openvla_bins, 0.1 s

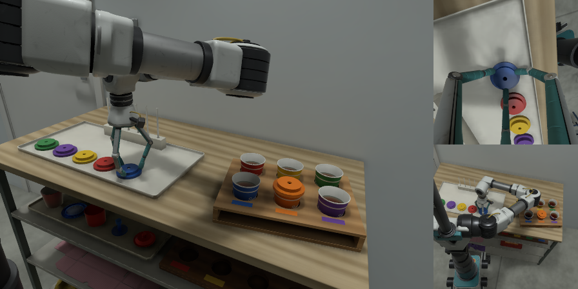R -269 70 870, -5 90 43, -94 11 -33, 53, tips 0 -35 199, 26 15 199, -29 17 200. Base. Camera 478, 5 -90 -43

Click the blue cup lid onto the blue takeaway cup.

129 122 125 128 128 128 56 128 128 128 128 128 128 128 128 128 128 128 128
